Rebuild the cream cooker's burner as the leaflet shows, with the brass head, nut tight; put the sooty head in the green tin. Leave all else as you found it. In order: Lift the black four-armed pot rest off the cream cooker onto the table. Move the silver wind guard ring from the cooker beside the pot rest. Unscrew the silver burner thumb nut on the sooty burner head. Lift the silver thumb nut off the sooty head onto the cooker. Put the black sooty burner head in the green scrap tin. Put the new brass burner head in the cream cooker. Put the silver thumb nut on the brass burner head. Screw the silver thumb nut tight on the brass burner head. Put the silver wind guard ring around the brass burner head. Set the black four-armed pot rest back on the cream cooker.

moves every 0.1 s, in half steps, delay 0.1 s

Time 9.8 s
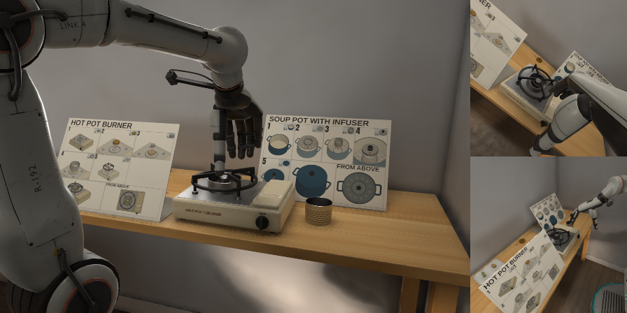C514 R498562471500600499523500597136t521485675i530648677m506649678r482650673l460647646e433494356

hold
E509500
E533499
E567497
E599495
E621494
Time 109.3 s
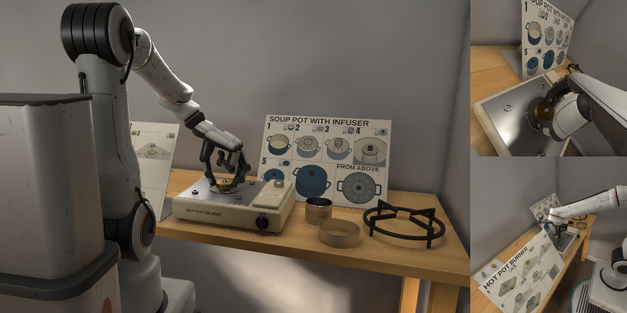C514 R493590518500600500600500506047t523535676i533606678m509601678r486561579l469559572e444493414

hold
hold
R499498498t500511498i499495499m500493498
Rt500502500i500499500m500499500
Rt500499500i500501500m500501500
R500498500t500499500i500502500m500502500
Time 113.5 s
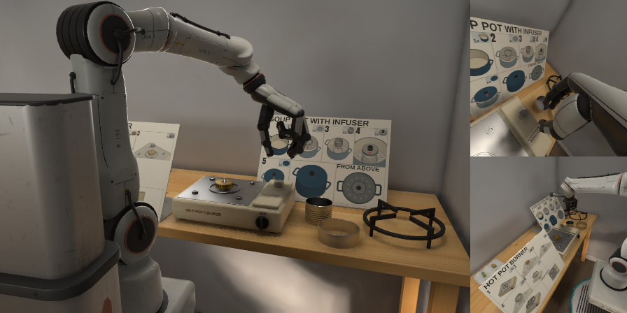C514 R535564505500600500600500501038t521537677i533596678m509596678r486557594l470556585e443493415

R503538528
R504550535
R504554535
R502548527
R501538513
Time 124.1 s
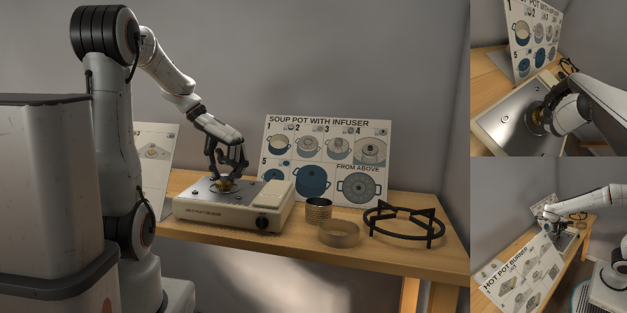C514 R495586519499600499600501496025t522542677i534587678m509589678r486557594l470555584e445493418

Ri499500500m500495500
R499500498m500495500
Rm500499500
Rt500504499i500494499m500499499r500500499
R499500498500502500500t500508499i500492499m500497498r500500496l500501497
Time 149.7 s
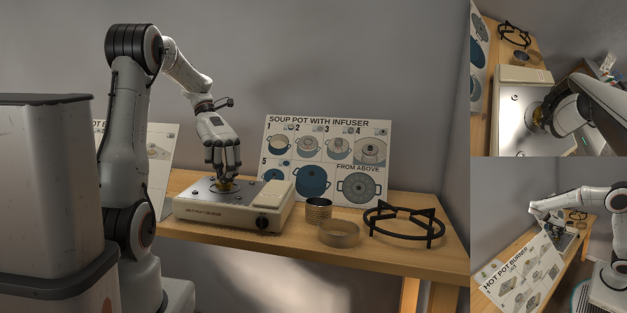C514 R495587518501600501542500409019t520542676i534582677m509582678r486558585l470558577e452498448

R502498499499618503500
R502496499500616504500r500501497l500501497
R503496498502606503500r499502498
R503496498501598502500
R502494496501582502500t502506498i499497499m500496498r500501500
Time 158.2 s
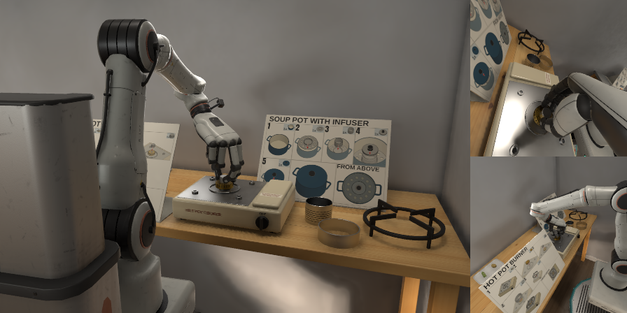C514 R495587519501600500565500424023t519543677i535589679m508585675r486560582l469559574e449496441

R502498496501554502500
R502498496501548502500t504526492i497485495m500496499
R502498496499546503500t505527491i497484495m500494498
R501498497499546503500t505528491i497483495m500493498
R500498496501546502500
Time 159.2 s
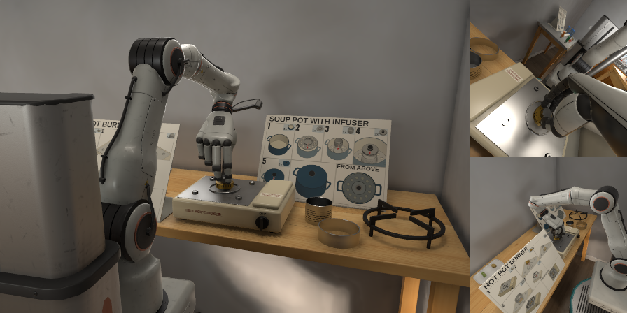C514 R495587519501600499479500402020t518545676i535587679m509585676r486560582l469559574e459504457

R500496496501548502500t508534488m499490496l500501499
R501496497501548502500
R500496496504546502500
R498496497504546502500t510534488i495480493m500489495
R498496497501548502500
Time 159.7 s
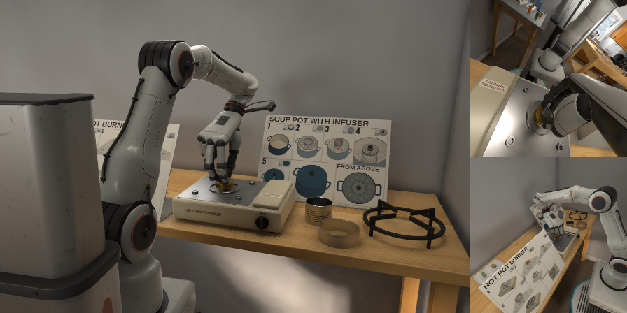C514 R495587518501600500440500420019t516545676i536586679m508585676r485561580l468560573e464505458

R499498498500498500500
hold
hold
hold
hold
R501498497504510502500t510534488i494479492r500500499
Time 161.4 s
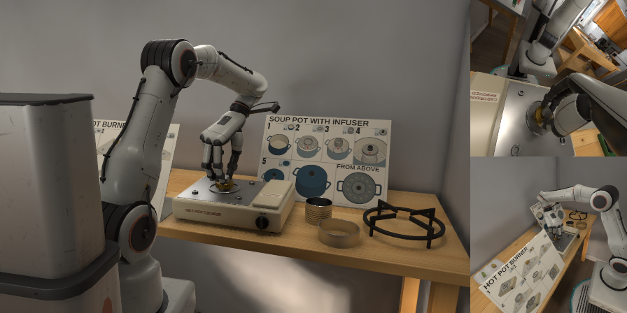C514 R495587518500600500426500432023t514544676i536589679m508588677r485561580l468560572e466504456

R501488497t500501500i500501500m500500499
R501478497t502495500i499507500m500506501r500499502l500499502
R502472496t505489500i498511499m501512501r501496505l501497504
R516480484500488500500t505485500i498515499m500518501r500497509l501497508
R534494466500476500500t504484501i499515500m500519501r500499506l501499505
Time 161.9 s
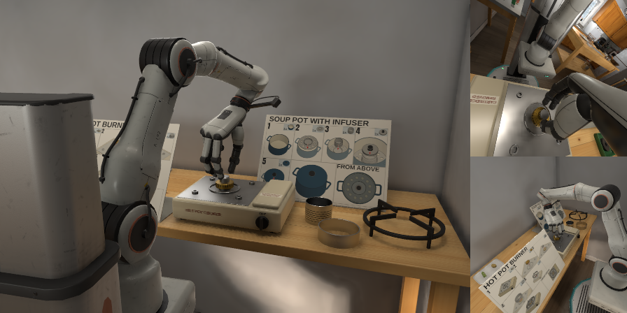C514 R495582518500600501427501432041t518536676i535598678m509598677r486558583l469557576e466504455

R554506450500460500500t502484501i499516500m500518501r500500503l501500502
R572512437500448500500t502483500i500516500m500517500r500500503l501500502
R584514430499442498500t501483500i500517500m500517500
R587514428498440497500t501482500i500517500m500517500r500500503l500500502
R589512431498440497500t500482500i500517500m500517500r500500503l500500502
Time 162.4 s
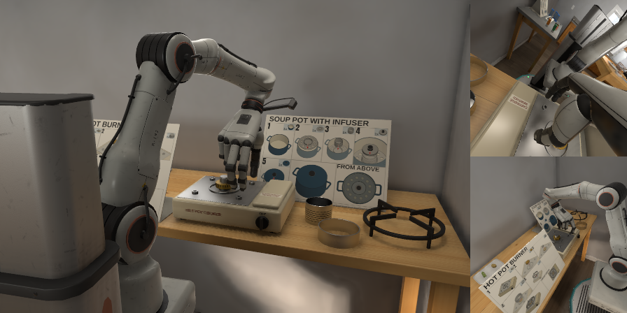C514 R513584503499600502462502407096t521509677i534625678m509627678r486557590l469556581e466502450

R591508434498438497500m500511500r500500503l500500502
R594500440498438497500m500504500
R598496442497438495500m500499500l501499501
R599498444499438494500l501499501
R597502445500438496500
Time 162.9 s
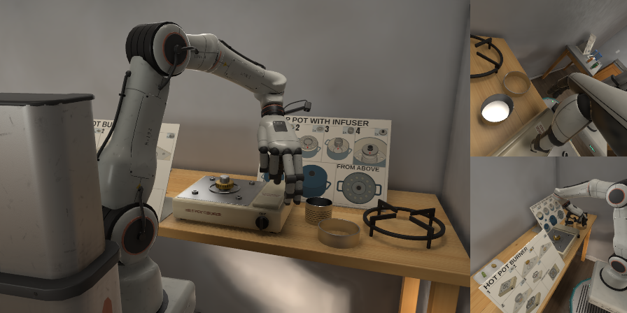C514 R538586486498600501519502402124t521494677i534639678m509640678r486557594l470556584e464498440

R597514448500436496500
R594530454499436494500
R583540460500440493500
R572540465501446495500
R552534474501460495500
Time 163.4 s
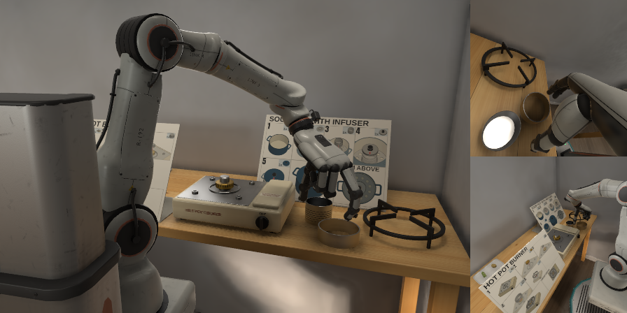C514 R563593473498600501570502429124t521494677i534639678m509639678r486557594l470555584e461495431

R535526484501474495500
R517512493501486495500
hold
R497498499500500496500
hold
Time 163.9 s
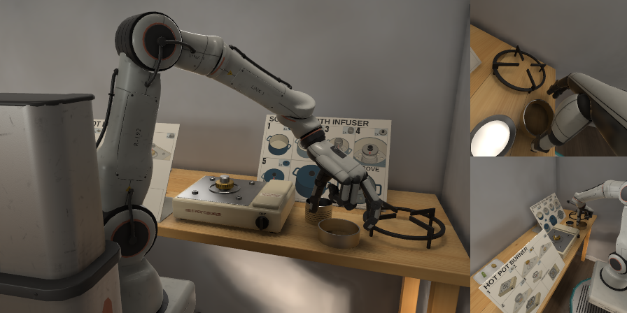C514 R569597470499600501582501442124t521494677i534639678m509639678r486557594l470555584e461495429

hold
R500500500
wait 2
R500516500
R500534500t500502500i500498500m500498500
R500546500t500508500i500493500m500492500
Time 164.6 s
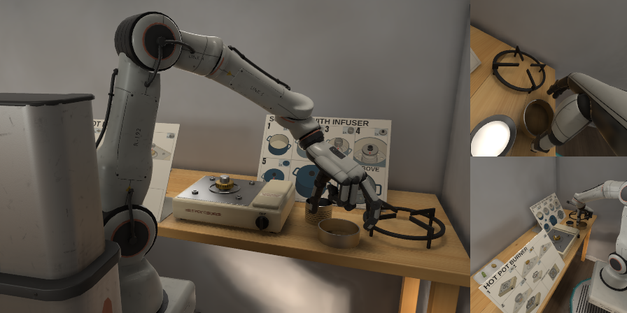C514 R569599470500600501582500442124t521494677i534639678m509639678r486557594l470555584e462495429

R501544502t500511500i500489500m500488500
R500528500t500511500i500490500m500488500
R500508500t500510500i500490500m500488500
R499500498t500496500i500490500m500495500
Rt500503500i500501500m500499500
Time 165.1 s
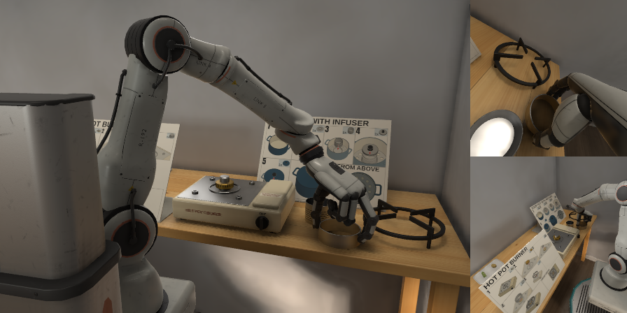C514 R570608470500600501582500442100t521505677i534626678m509626678r486557594l470555584e465496432

Rt500513500i499500500m500498499r500500497l500501497
Rt501523500i499498500m500495499r500500496l501500496
Ri499493500m500492499r500500496l501501496
Rt501519500i499489500m500488499r500500496l501501496
R497498499r500500496
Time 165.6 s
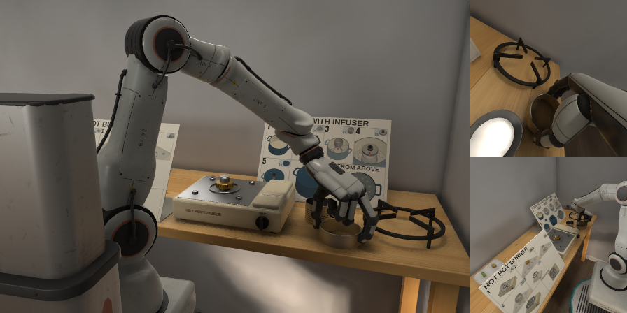C514 R570608470500600501581500442098t521508677i534627678m509627678r486557590l470556581e465496432

Rr500501496l500501497
Rr500501496l500501497
hold
Rr499501496l500501497
hold
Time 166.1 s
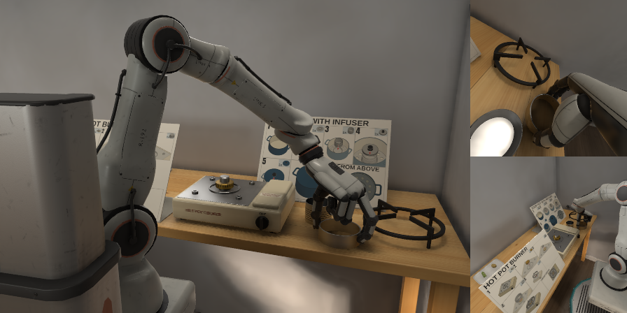C514 R570608470500600501582500442098t522507677i534626678m509626678r486558584l470558575e465496431

R496490500
R493476500t500520500r500502498l500501498
R480458502
R459438506500498500500
R442426511
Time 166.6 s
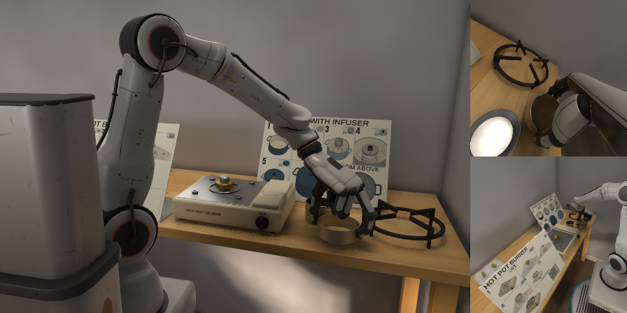C514 R568603470500600501581500442098t521507677i534626678m509626678r486560580l469560572e462495430

R430424516498496501500
R423428522499494503500
R418434530499494503500
R416446538499492503500
R415460548499488503500
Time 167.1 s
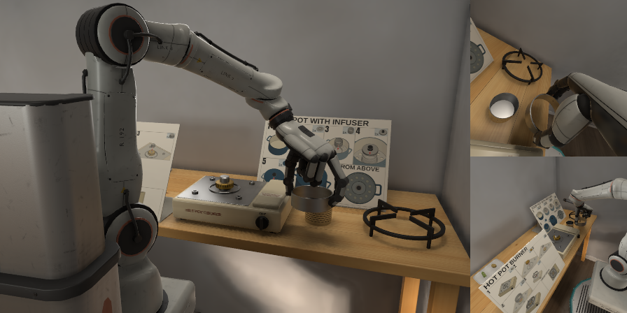C514 R549584476501600501584499445098t521507677i534626678m509626678r486560580l469560572e447493419

R414472555500486504500
R411480562500486504500
R414484562500488504500
R415484564500488504500
R413486565500488504500
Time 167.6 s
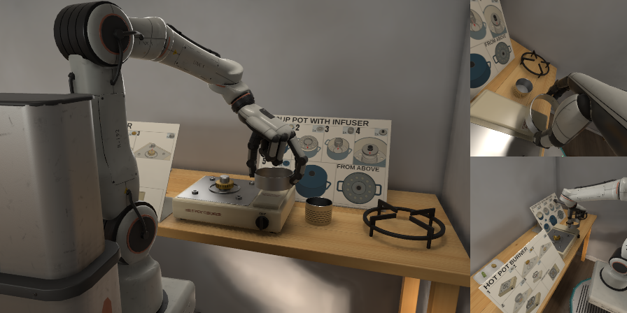C514 R526576491501600500589499455098t521507677i534626678m509626678r486560580l469560572e443493413

R413488565502488503500
R416496566502488503500
R417506568500488504500
R429522565499488503500
R445540556501490502500
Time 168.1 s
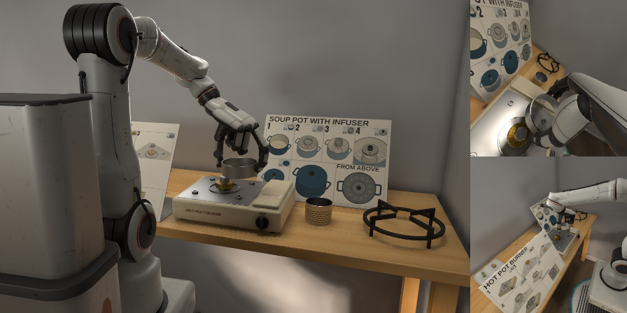C514 R503574509501600500593499464098t521507677i534626678m509626678r486560580l469560572e445493417

R463546540502492503500
R483542522
R495530508
R500514500
hold
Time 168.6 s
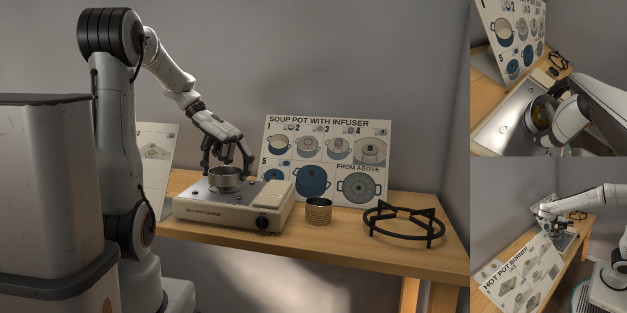C514 R495585519500600500595500469098t521507677i534626678m509625678r486560580l469560572e446493425

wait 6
R502500499
hold
hold
hold
R499500498
R497504499
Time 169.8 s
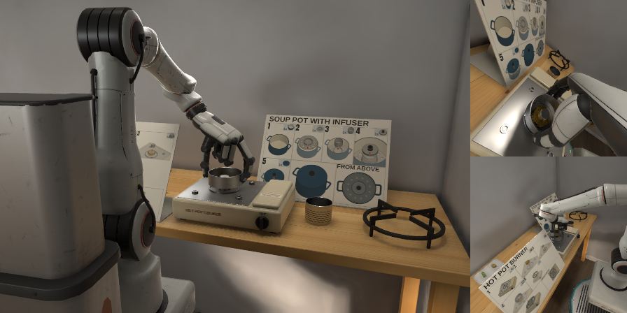C514 R495585519500600501595500470098t521507677i534626678m509626678r486560580l469560572e446493425

R496508500
R498508501
R500508500
R502508499
R501508497
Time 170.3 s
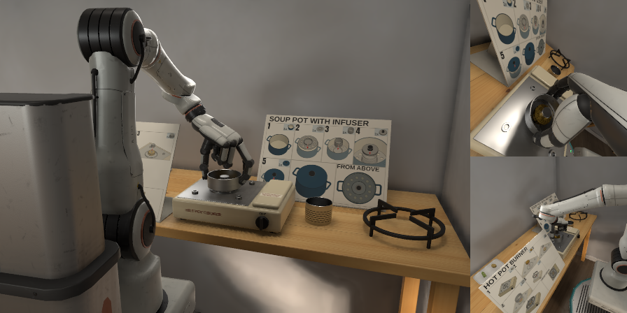C514 R494587519500600501595500470098t521507677i534626678m509625678r486560580l469560572e446493426

R501508497
R499506498
R500504500
R500502500
R502502499
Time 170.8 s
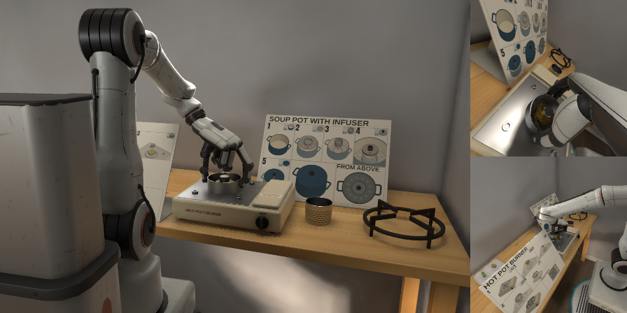C514 R494590519500600501595500470098t521507677i534626678m509625678r486560580l469560572e446493427

R501502497
R501502497
R501504497
R500498500
hold
hold
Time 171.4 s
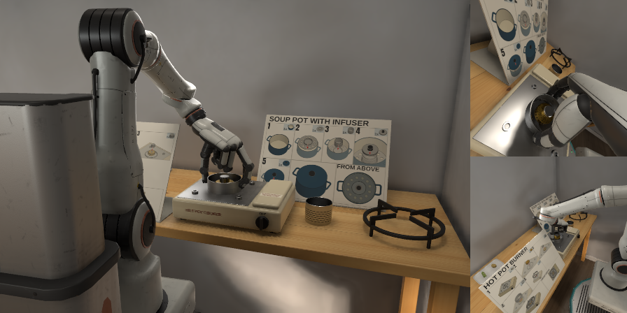C514 R494590519500600501595500470098t521507677i534626678m509625678r486560580l469560572e446493427

R501500497
hold
Rt499520499i500491500r500501499
Rt499516500i500493500m500491499
R501498497t500506500i500497500m500497500
Rt501500500i500501500m500501500r500499500
Rt501499500i500501500m500501500
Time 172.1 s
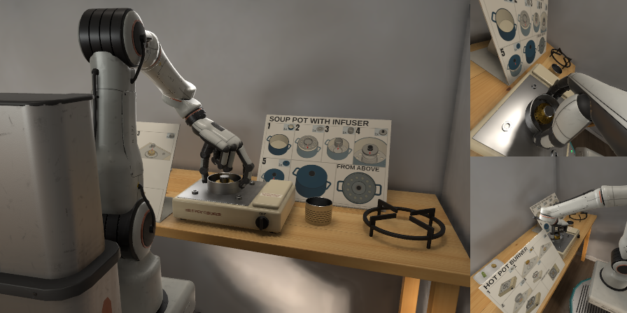C514 R494590519500600501595500470099t521506677i534626678m509626678r486561579l469560572e446493427

R500496500t500499500i500502500m500502500
R500494500t500498500i499502500m500502500
R500490500t500495500i499505500m500506500r500500502l500499501
R502480499t500491500i500509500m500509500r500497504l501498505
R502468499t500493500r500498508l501496506
R509462495500502500500r500499506l501498507
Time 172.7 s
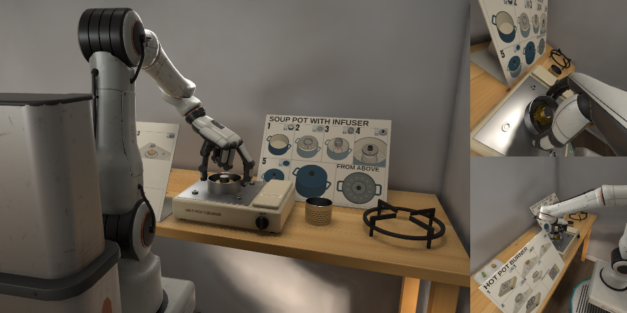C514 R494588519500600501595500470113t521499677i533633678m509633678r486559582l469558574e446493426

R523462491500506500500t500503500i500497500m500497500r500500510l501498508
R552468481501514502500t500509500i500491500m500491500
R579470472499522503500t500512500i500488500m500488500
R597476464500526504500t500502500i500499500m500499500
R603482462502528503500t500508501i500496501m500497500r499500498l500501499
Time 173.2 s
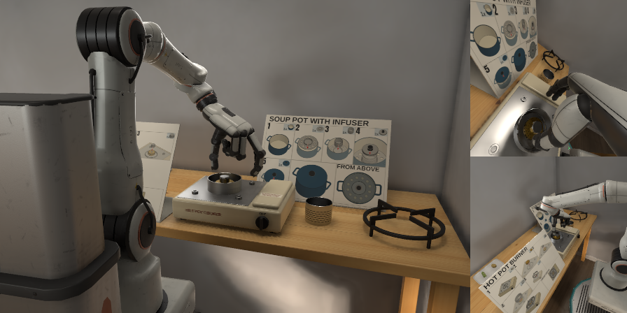C514 R505578515499600501592502460103t521504677i534628678m509628678r486557594l470555584e447493425

R605490461502528503500t500504500i500496500m500497500r499500500l500500501
R607496460502528503500t500505500i500497500m500496500r500500499l500501500
R608504459502528503500t501510500i500495500m500494500r500500497l501501497
R608508459504526502500t500499500i500501500m500499500r500500501l501500500
R607510460504524502500t500505500i500496500m500496500r500500499l501500500
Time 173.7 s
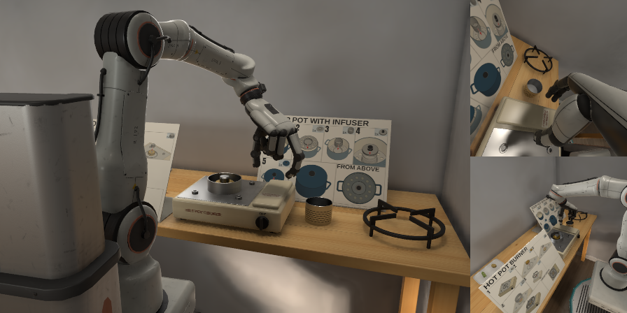C514 R533576504493600505578508438091t521512677i534624678m509623678r486557592l470556583e454494431

R606510459504526502500t499495500i500501500m500501500r500500502l500500502
R604510460504526500500l500500501
R606510459504526500500
R605508457505526501500
R604508455504526502500
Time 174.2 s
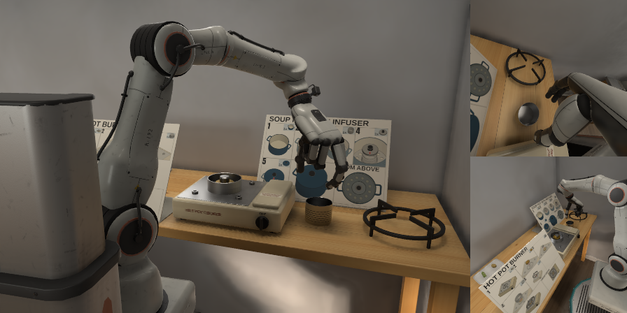C514 R561579493491599511560514422092t521510677i534623678m509622678r486557594l470556584e468499439

R604508455504526500500
R603510453504524500500
R599514451505522501500
R601518450507520500500
R598522449506518499500
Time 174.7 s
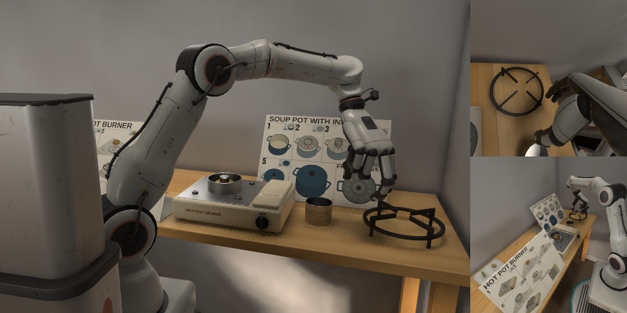C514 R589582481491598518540520411092t521510677i534623678m509623678r486557594l470556584e489509444

R593524450506516499500
R586526454504512500500
R578524459503510498500
R558522468501508497500
R540516477501506497500
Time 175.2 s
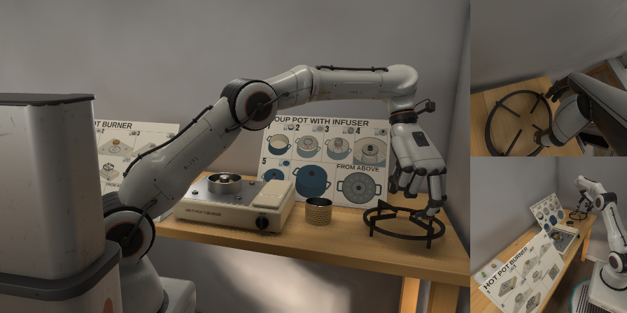C514 R614589468492597523527525407092t521510677i534623678m509623678r486557594l470556584e510527444

R520508491
hold
hold
hold
hold
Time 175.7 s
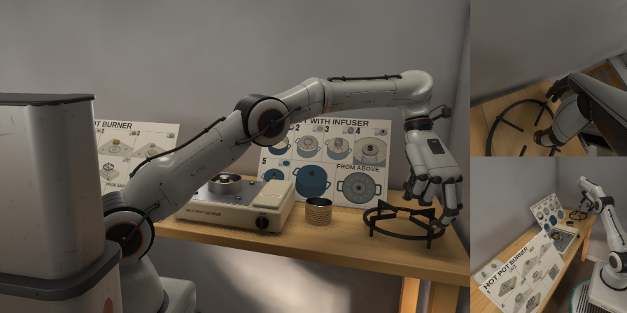C514 R620591465493597524525525406092t521510677i534623678m509623678r486557594l470556584e514533444

hold
hold
R497496499
R496496500
hold
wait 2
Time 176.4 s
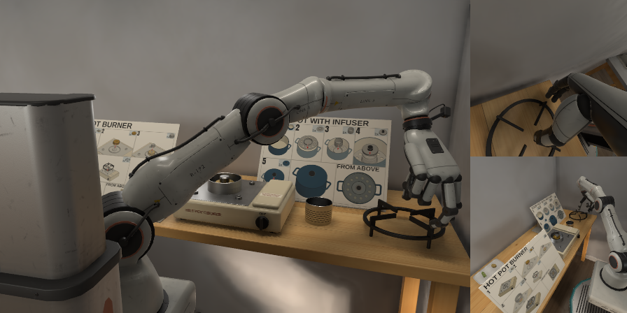C514 R619591465494597524525525406092t521510677i534623678m509623678r486557594l470556584e514532444

R499510498500498500500
R499524498
R499536498
R499542498i500499500m500497500
R499540498t500506500i500493500m500492500
